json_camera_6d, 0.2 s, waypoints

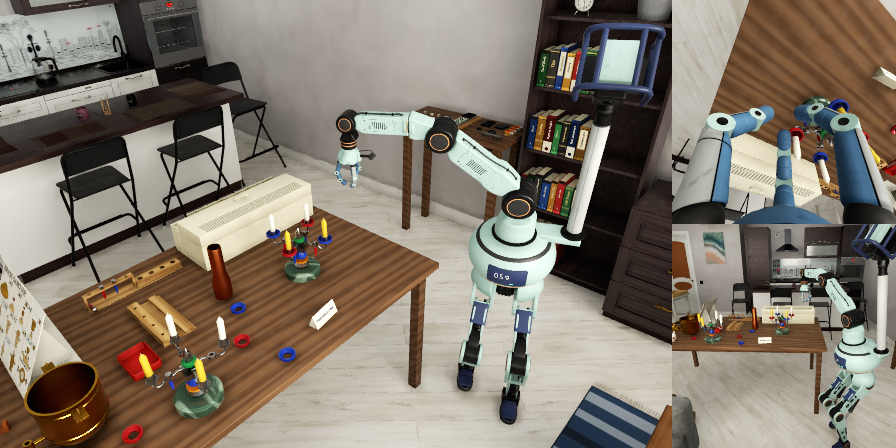R 57 -167 1957, 5 85 53, -66 42 -62, 28, tips 0 -22 146, 19 11 146, -19 11 146. Base. Camera 1230, -6 -85 -52
{"arm": {"position": [0.057, -0.167, 1.957], "rotation": [0.745, 0.317, -0.586, -0.665, 0.422, -0.617], "gripper": 0.028, "thumb": [0.000, -0.022, 0.146], "index": [0.019, 0.011, 0.146], "middle": [-0.019, 0.011, 0.146]}, "base": [0.000, 0.000, 0.000]}

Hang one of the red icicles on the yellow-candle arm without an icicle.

{"arm": {"position": [0.056, -0.167, 1.959], "rotation": [0.745, 0.315, -0.588, -0.665, 0.420, -0.617], "gripper": 0.028, "thumb": [0.000, -0.021, 0.146], "index": [0.019, 0.011, 0.146], "middle": [-0.018, 0.011, 0.146]}, "base": [-0.062, -0.013, 0.105]}
